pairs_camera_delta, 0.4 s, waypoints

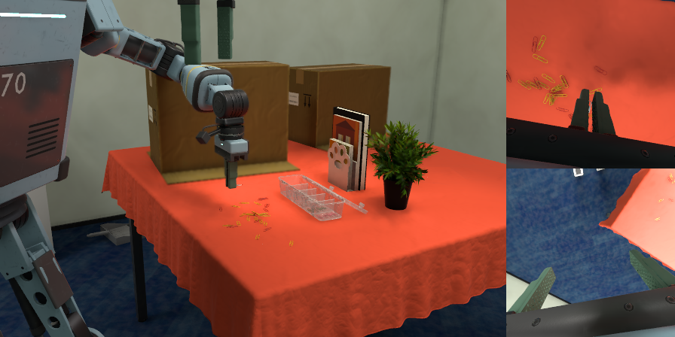R -60 -162 682, 0 96 28, 29 -27 92, 110. L -58 38 1280, -1 96 26, -42 -24 87, 7. Camera 469, 0 -96 -28

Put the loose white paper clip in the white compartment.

R: position x=+0 y=+0 z=+0 | L: position x=+162 y=-7 z=+24 rotation rx=+0.2 ry=+2.8 rz=+0.0 grip=-1
